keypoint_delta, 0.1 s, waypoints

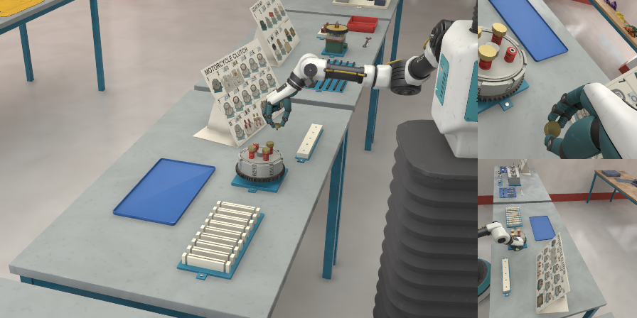R 139 933 2032, 1 100 -4, -99 0 -12, 17, tips 15 31 124, 24 63 125, 6 63 125, -10 43 56, -22 42 51. Base. Camera 1054, 0 47 88, 100 -1 0

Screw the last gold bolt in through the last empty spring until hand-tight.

R469478442485499509517499500t502519494i498493497m500490496r499500500l501499501 B501500500
